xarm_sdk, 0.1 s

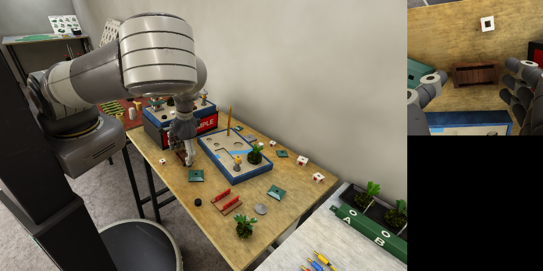R 346 -158 39, -1 8 -100, 53 85 6, 93, tips 0 -59 176, 30 56 178, 0 57 178, -30 57 178. Base. Camera -175 -585 581, 70 44 -56, 54 -84 0
arm.set_servo_cartesian([345.8, -158.2, 39.3, 176.4, -2.9, 148.3])
arm.set_gripper_position(520)
arm.move_thumb(0.0, -59.0, 176.0)
arm.move_index(30.3, 56.4, 178.3)
arm.move_middle(0.0, 57.4, 178.1)
arm.move_ring(-30.3, 56.6, 177.5)
base.move(0.0, 0.0, 0.0)

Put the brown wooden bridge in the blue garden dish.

arm.set_servo_cartesian([344.8, -158.1, 60.2, 176.4, -2.9, 152.3])
arm.set_gripper_position(401)
arm.move_thumb(0.0, -47.0, 176.0)
arm.move_index(30.3, 44.4, 178.3)
arm.move_middle(0.0, 45.4, 178.1)
arm.move_ring(-30.3, 43.6, 178.5)
